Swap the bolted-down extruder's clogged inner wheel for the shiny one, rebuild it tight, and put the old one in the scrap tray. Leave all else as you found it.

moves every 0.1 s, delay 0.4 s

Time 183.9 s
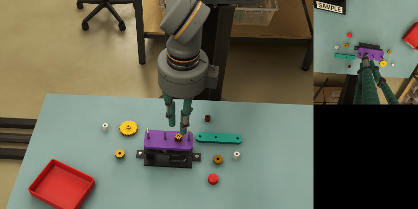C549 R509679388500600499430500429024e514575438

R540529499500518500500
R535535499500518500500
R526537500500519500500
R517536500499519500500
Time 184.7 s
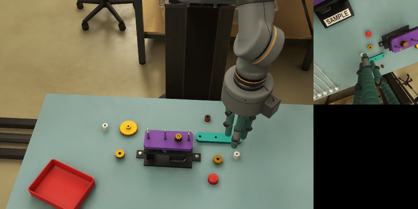C549 R544697386499600501402500481027e538584428

hold
R500500500
hold
hold
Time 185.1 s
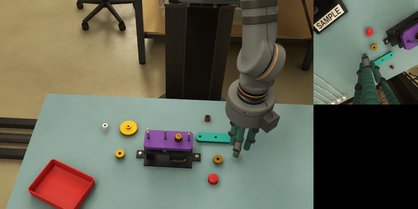C549 R545704386500600500400500491027e539587425

R500507500
R500514500
R500517500
R500517500
R500512500
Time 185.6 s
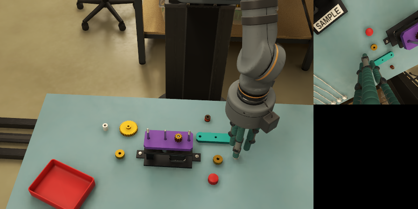C549 R545705387500600500400500491027e539587425

R500507500
hold
R500502500499500500483
hold
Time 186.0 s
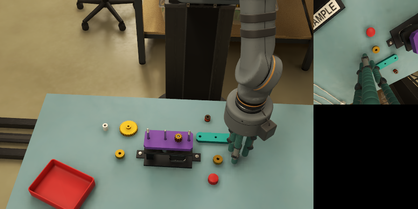C549 R545712387500600501400500491027e539591422

hold
hold
hold
R500493500
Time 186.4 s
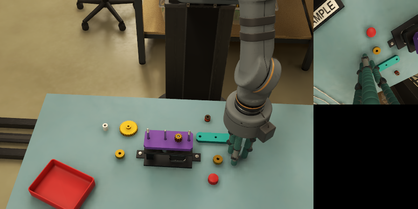C549 R545713386500600500400500491023e540592422

R500485500500500500496
R500473500
R498463501
R490456500501500500500
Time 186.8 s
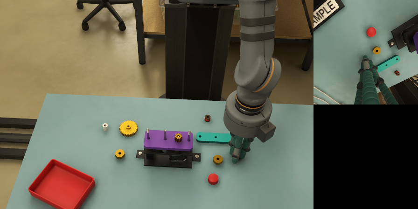C549 R545712386500600499400500491013e540591422

R479454500
R467459500
R459467500
R454476500
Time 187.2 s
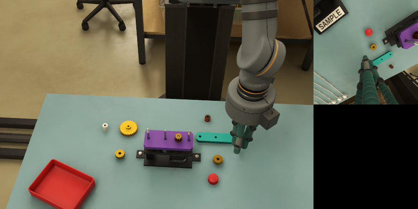C549 R544697387500600499400500491013e537582429

R453484500
R460493500
R471502500
R484506500
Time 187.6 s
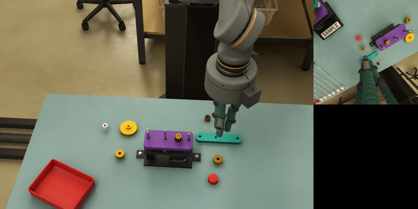C549 R527682387500600500400500491013e526575436

R494506500
hold
hold
hold
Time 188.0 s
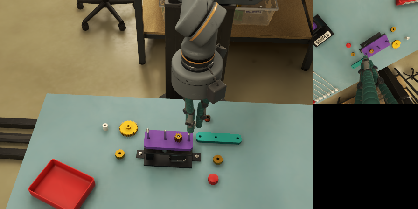C549 R514681387500600500400500491013e518576436

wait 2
R500502500
R500504500
R500505500
R500505500
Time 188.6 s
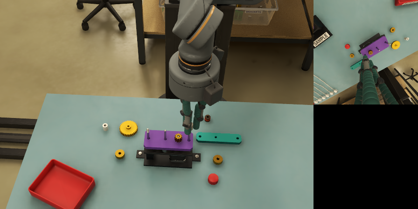C549 R514682387500600500400500491013e518576436

R500506500
R500506500
R500505500
R500503500
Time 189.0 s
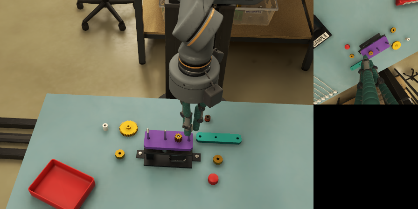C549 R514684387500600500400500491013e518576435

hold
hold
R500506500
R500513500
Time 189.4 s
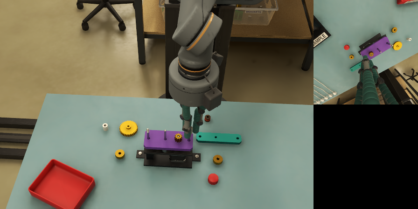C549 R514686387500600500400500491013e518577434

R500516500
R500516500
R500512500
R500508500
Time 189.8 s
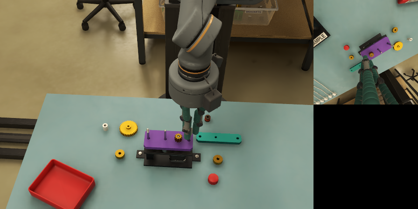C549 R514689387500600500400500491013e518579433

hold
hold
R500501500500500500510
hold
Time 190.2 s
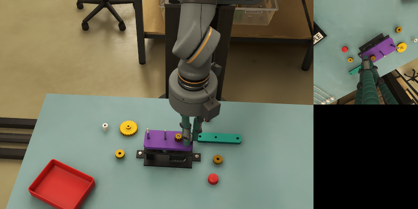C549 R514694387500600500400500491013e518581431

hold
hold
R500500500
R500494500
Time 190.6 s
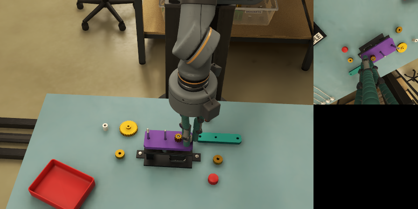C549 R514694387500600500400500491020e518581431

R500487500
R500479500
R500474500
R500473500500498500500
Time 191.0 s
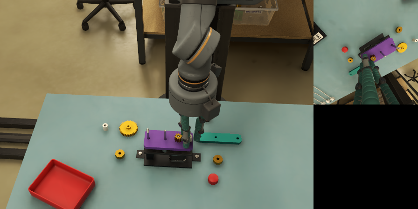C549 R514694387500600500400500491023e518581431

R498476501500495500503
R490482504501494500500
R480489508501494500500
R466497513500495500500
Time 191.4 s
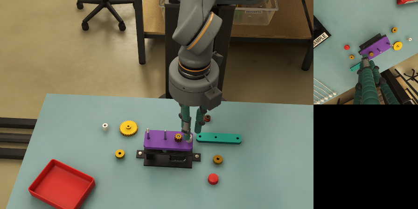C549 R514683387500600499401500490023e518576436

R456502518500495500500
R451507521500494499500
R451510521500494499500
R453513520500495500500
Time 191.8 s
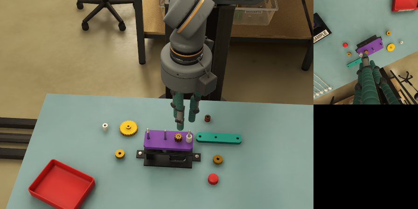C549 R506678391500600500402500481026e513573440

R453516519500495501500
R454519519501494501500
R456523518500494500500
R460528516500495500500
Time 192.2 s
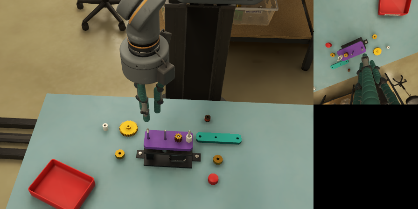C549 R484682400501600499404500473026e500573445

R466531514500495500500
R477530510500495501500
R486526506500495501500
R494517502500496501500
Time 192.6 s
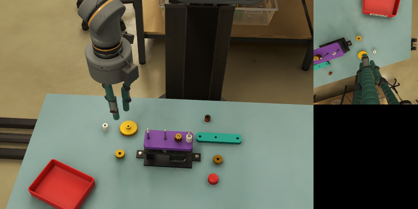C549 R465692408501600500406501465026e486578445

R498509500
R500504500499499500500
R501501500
R500500500500500500500
